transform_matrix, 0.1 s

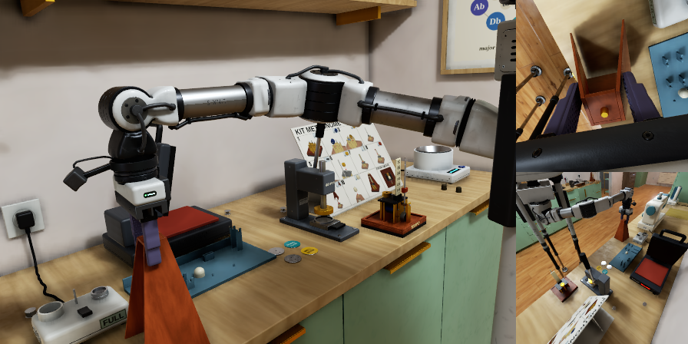R 369 609 182, 0 0 -100, 94 33 0, 48. Camera -248 562 446, 95 -22 -24, -24 -97 -7
matrix: -0.333 0.943 0.004 0.369 0.943 0.333 0.000 0.609 -0.001 0.004 -1.000 0.182; gripper: 0.048

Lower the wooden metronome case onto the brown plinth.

matrix: -0.334 0.943 0.003 0.369 0.943 0.334 -0.001 0.609 -0.002 0.003 -1.000 0.186; gripper: 0.038
